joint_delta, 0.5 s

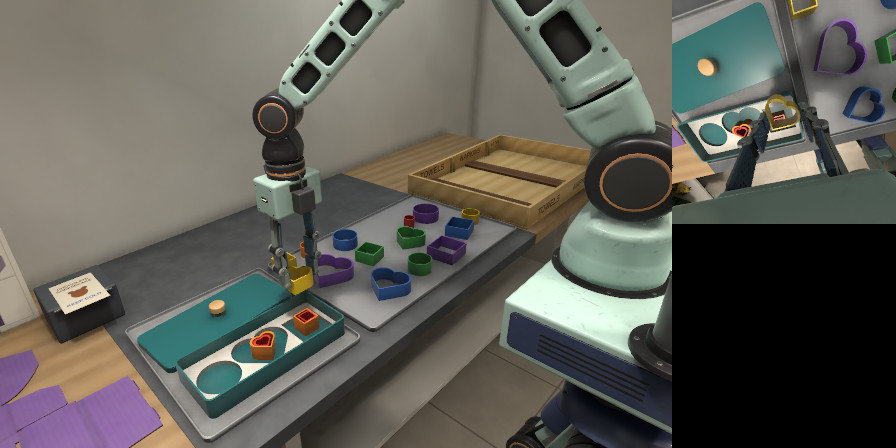R joints -17 32 15 105 -12 45 39, 453 230 108, -1 -1 -100, -2 -100 1, 49. Torso joints 401. Base. Camera -110 632 535, 67 -60 -44, -68 -73 -6

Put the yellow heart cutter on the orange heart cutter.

R441565584443414518288490
